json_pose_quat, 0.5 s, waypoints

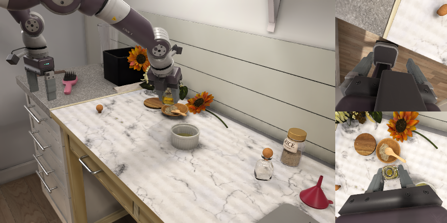R 654 -385 100, 46 12 -88, 28 -96 2, 41. L 412 -35 89, 0 0 -100, 0 -100 0, 94. Camera -58 -905 463, 73 53 -43, 61 -79 5
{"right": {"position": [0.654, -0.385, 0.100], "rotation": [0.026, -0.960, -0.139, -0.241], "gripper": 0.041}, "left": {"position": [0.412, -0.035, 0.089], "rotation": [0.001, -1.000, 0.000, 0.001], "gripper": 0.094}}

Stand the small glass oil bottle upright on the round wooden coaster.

{"right": {"position": [0.733, -0.265, 0.090], "rotation": [0.024, -0.953, -0.077, -0.292], "gripper": 0.035}}
